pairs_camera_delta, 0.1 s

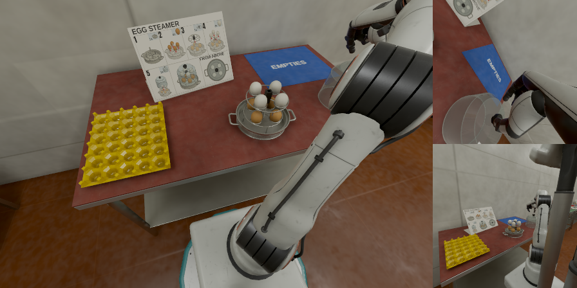R 528 -333 664, 42 40 81, -38 -73 56, 33, tips 21 29 177, 22 104 178, 9 62 105, -14 57 94, -30 55 85. Base. Camera 566, 0 -60 -80

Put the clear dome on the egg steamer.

position x=+43 y=-11 z=+7 rotation rx=+0.9 ry=+3.1 rz=+2.6 grip=-1 thumb thumb_x=+0 thumb_y=-1 thumb_z=+0 index index_x=+0 index_y=+0 index_z=+0 middle middle_x=+0 middle_y=+0 middle_z=+0 ring ring_x=+0 ring_y=+0 ring_z=+1 little little_x=+0 little_y=+0 little_z=+0
